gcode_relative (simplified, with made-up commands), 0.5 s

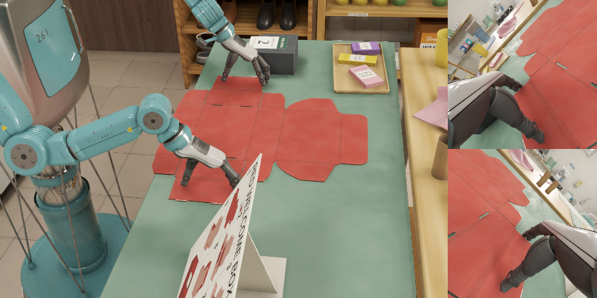R 560 -230 877, -6 0 -100, 100 1 -6, 96, tips 15 -12 123, 21 106 124, 4 109 125. L 558 228 878, -6 0 -100, -100 -1 6, 96, tips 15 12 123, 21 -106 124, 5 -110 125. Base. Camera 836 -1095 1690, -21 76 -62, 98 20 -7

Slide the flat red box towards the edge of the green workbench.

T1 G91 G1 X-51.8 Y-0.5 Z0.9
T1 M100 (middle) -0.1 -2.2 0.9
T2 G91 G1 X-52.6 Y-0.2 Z-0.2
T2 M100 (middle) -0.3 2.0 0.3
